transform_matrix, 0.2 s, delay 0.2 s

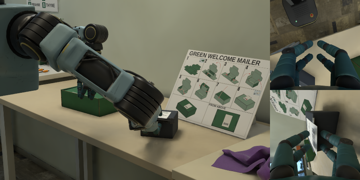R 556 -111 76, 79 53 -31, -26 -17 -95, 24, tips 19 -20 131, 19 20 131, -19 20 131, -19 -19 131. L 405 86 155, -19 6 -98, 33 94 -1, 8, tips 19 12 131, 19 -12 131, -19 -12 131, -19 12 131. Base. Camera -429 -1151 524, 64 74 -23, 76 -65 -1
right matrix: 0.552 -0.257 0.793 0.556 -0.834 -0.168 0.526 -0.111 -0.002 -0.952 -0.307 0.076; gripper: 0.024; thumb: 0.019 -0.020 0.131; index: 0.019 0.020 0.131; middle: -0.019 0.020 0.131; ring: -0.019 -0.019 0.131
left matrix: -0.925 0.328 -0.193 0.405 0.323 0.945 0.058 0.086 0.202 -0.009 -0.979 0.155; gripper: 0.008; thumb: 0.019 0.012 0.131; index: 0.019 -0.012 0.131; middle: -0.019 -0.012 0.131; ring: -0.019 0.012 0.131
base: 0.000 0.000 0.000

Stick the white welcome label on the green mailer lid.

right matrix: 0.551 -0.257 0.793 0.556 -0.834 -0.167 0.526 -0.112 -0.003 -0.952 -0.307 0.076; gripper: 0.015; thumb: 0.019 -0.015 0.131; index: 0.019 0.016 0.131; middle: -0.019 0.015 0.131; ring: -0.019 -0.015 0.131
left matrix: -0.925 0.328 -0.193 0.404 0.323 0.945 0.057 0.086 0.201 -0.009 -0.980 0.155; gripper: 0.009; thumb: 0.019 0.013 0.131
